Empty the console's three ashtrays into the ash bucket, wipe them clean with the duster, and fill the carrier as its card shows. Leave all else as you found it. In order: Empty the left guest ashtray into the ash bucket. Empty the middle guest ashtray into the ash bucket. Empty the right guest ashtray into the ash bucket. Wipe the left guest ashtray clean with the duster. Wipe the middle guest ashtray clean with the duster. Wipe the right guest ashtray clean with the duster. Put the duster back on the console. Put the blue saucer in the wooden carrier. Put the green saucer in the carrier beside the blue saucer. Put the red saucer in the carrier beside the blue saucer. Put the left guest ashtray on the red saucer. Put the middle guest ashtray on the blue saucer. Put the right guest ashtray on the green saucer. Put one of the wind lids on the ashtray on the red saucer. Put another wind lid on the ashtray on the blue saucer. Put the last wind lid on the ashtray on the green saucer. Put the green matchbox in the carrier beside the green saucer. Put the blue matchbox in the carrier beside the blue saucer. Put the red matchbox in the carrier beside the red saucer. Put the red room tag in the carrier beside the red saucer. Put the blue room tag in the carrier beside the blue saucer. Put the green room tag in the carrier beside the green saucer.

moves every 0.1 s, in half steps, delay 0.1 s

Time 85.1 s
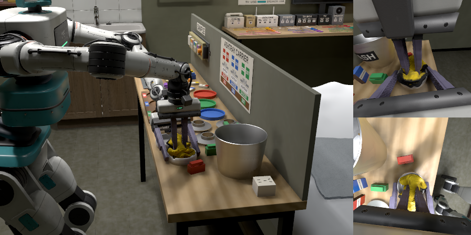C522 R503653542502600500401502485017e460563484 L505654538528550418406500467095e455587653

R517510465
R538510479
R539508505
R530506521
R502498517
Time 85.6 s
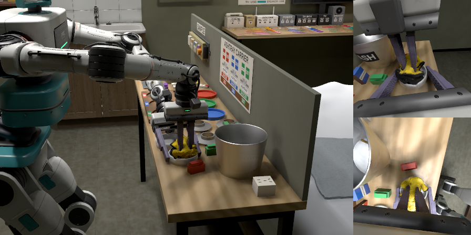C522 R508653539499600501401499484017e460565484 L506654538529550418406500466095e455587652

R480488505
R479482498
R490472498e495480491
R500448500e497466500
R502430493
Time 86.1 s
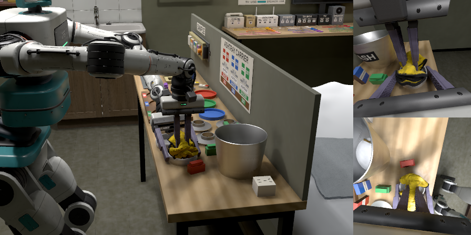C522 R505647540500600500401500485017e460562483 L506654538529550418406500467095e455587652

R504428469
R511438441
R518464419
R522488408
R522500402e474500459
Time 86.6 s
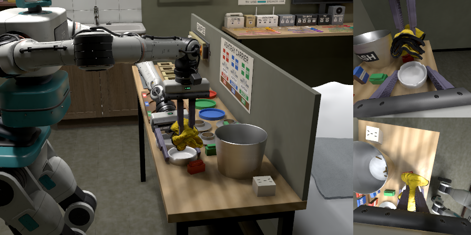C522 R508632526500600501401500484017e455555476 L506654538529550418406500467095e455587653

R521500401
R520500409
R517502420
R511502444
R507500466
